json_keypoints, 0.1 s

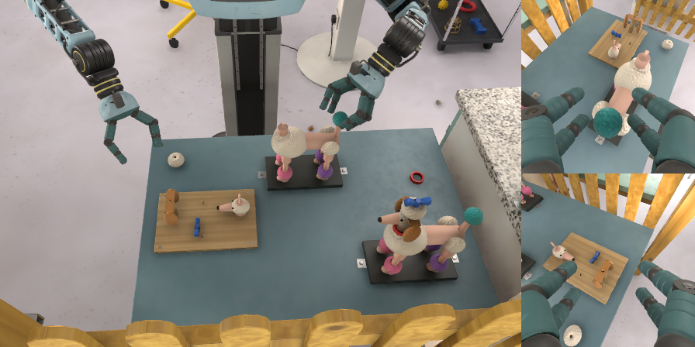R 473 -259 228, 62 36 -69, 50 -87 0, 70, tips 19 -43 131, 19 43 131, -19 43 131, -19 -42 131. L 400 204 243, 36 -60 -71, -86 -51 0, 54, tips 19 35 131, 19 -35 131, -19 -32 131, -19 32 131. Base. Camera 1073 -6 981, -57 2 -82, 4 100 0
{"right": {"points": [397.9, -302.4, 311.0, 450.1, -220.1, 227.8, 495.1, -297.8, 227.5], "thumb": [18.6, -43.1, 131.1], "index": [18.6, 42.9, 131.3], "middle": [-18.6, 42.7, 131.1], "ring": [-18.6, -42.5, 131.1]}, "left": {"points": [356.6, 276.2, 328.4, 368.1, 185.3, 242.7, 431.2, 223.1, 242.6], "thumb": [18.6, 34.8, 131.4], "index": [18.6, -34.9, 131.0], "middle": [-18.6, -32.0, 130.6], "ring": [-18.6, 32.2, 131.0]}, "base": [0.0, 0.0, 0.000]}

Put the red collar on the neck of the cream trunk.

{"right": {"points": [397.9, -302.4, 311.0, 450.0, -219.9, 227.9, 495.1, -298.0, 227.5], "thumb": [18.6, -43.3, 131.1], "index": [18.6, 43.2, 131.3], "middle": [-18.6, 43.5, 131.2], "ring": [-18.6, -42.6, 131.0]}, "left": {"points": [356.6, 276.3, 328.7, 367.9, 185.2, 243.0, 431.4, 223.4, 242.8], "thumb": [18.6, 34.1, 131.2], "index": [18.6, -35.3, 131.0], "middle": [-18.6, -34.7, 131.2], "ring": [-18.6, 34.8, 131.1]}, "base": [-0.1, -0.1, 0.000]}
